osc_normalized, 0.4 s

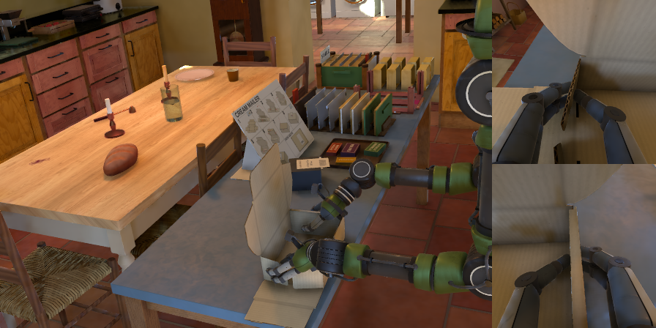R 583 -130 31, 74 0 -67, 7 -100 7, 5, tips 0 -11 143, 12 11 146, -12 10 145. L 582 125 40, 83 1 -56, 1 -100 0, 0, tips 0 5 145, 12 -8 147, -12 -10 147. Base. Camera 49 1240 915, 42 -81 -41, -90 -42 -11

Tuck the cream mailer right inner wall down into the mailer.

[0.001, -0.001, -0.046, 0.000, 0.000, 0.000, 0.87, 0.000, -0.070, 0.024, 0.000, 0.073, 0.026, 0.000, 0.058, 0.017, -0.003, 0.000, 0.002, 0.000, 0.000, 0.000, 1.00, 0.000, 0.000, 0.000, 0.000, 0.000, 0.000, 0.000, 0.000, 0.000, 0.000, 0.000, 0.000]
